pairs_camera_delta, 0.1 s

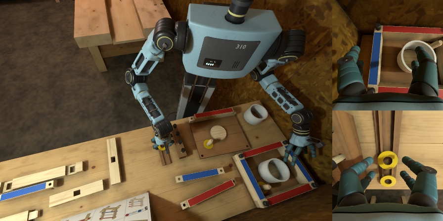R -19 190 870, -4 50 86, -96 23 -17, 59, tips 18 -37 132, 19 38 131, -19 38 131, -19 -38 131. L 672 237 762, 19 94 28, -95 25 -19, 112, tips 19 66 131, 19 -66 131, -19 -66 131, -19 66 131. Base. Camera 906, 4 -50 -86

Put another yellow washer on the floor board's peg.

R: position x=+0 y=+3 z=+5 grip=+1 thumb thumb_x=+0 thumb_y=+0 thumb_z=+0 index index_x=+0 index_y=+0 index_z=+0 ring ring_x=+0 ring_y=-1 ring_z=+0 | L: thumb thumb_x=+0 thumb_y=+0 thumb_z=+0 ring ring_x=+0 ring_y=+0 ring_z=+0 | base forward=+0 left=+0 turn_left=+0.0
